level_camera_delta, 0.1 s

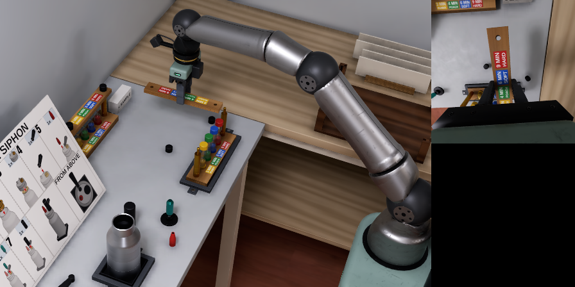R 4 1201 1532, 0 100 0, 33 0 94, 36. Camera 1354, 5 67 74, 100 -8 0

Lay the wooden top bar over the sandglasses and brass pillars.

R519495479500542500490
